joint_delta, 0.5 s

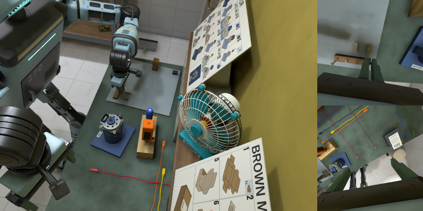R joints 150 52 -102 69 -74 116 -153, 499 -439 424, 0 -1 -100, -16 -99 1, 110. L joints 100 34 -88 115 80 -90 82, 413 111 86, 0 0 -100, 1 -100 0, 8. Torso joints 453. Base. Camera 727 -528 943, -11 58 -81, 95 30 9

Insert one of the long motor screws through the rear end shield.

R499500500500500499500500 L556306540296546452703498 B500500500
